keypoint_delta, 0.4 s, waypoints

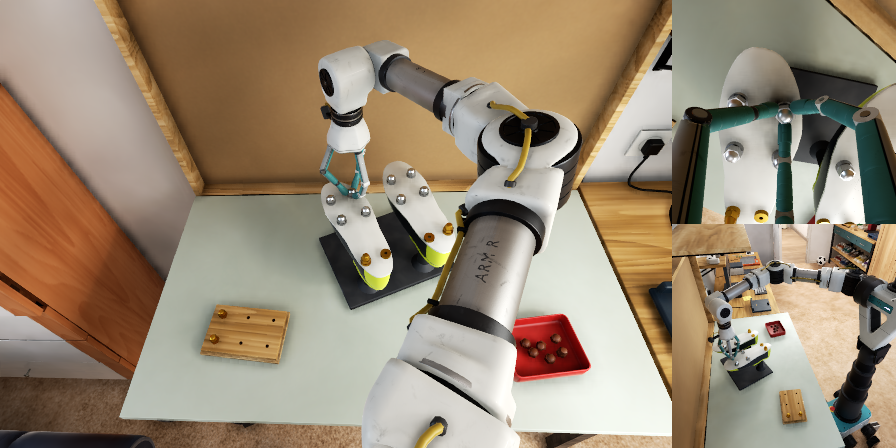R -12 671 617, 0 100 0, 100 0 5, 14, tips 0 -12 199, 13 6 199, -11 7 199. Camera 852, -6 79 61, 100 7 0

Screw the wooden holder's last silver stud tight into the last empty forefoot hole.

R501499501520501517477501481t500508498i491496497m508493497
